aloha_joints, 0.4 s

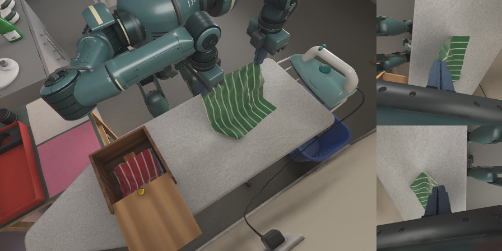R joints 111 27 -86 110 -67 95 -8, 359 -49 310, 0 3 -100, -100 -6 0, 1. L joints 129 44 -106 118 120 -89 -21, 359 159 311, 1 1 -100, 100 0 1, 2. Torso joints 355. Base. Camera 660 -255 813, -40 19 -90, 52 85 -6
[2.258, 0.775, -1.845, 2.057, 2.089, -1.557, -0.361, 0.01, 1.945, 0.465, -1.493, 1.913, -1.165, 1.652, -0.143, 0.01, 0.355, 0.000, 0.000, 0.000]

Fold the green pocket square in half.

[2.345, 0.690, -1.758, 2.003, 2.240, -1.621, -0.296, 0.00, 2.066, 0.564, -1.439, 1.947, -1.021, 1.760, -0.089, 0.00, 0.355, 0.000, 0.000, 0.000]
